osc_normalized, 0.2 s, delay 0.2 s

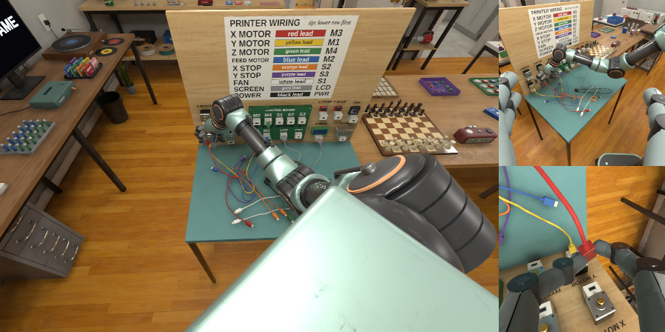R 656 -356 202, 48 6 -87, 60 70 38, 20, tips 0 -4 142, 12 19 148, -12 47 149. L 431 128 617, 0 -96 -29, -100 0 0, 126, tips 0 75 145, 12 -74 147, -12 -74 147. Base. Camera 109 -52 809, 45 -42 -78, -68 -73 0

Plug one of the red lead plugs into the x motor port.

[0.156, -0.095, -0.048, -0.095, -0.147, -0.147, 0.92, 0.000, 0.000, 0.000, 0.000, 0.000, 0.000, 0.000, 0.000, 0.000, 0.000, 0.000, 0.000, 0.000, 0.000, 0.000, -1.00, 0.000, 0.000, 0.000, 0.000, 0.000, 0.000, 0.000, 0.000, 0.000, 0.000, 0.000, 0.000]
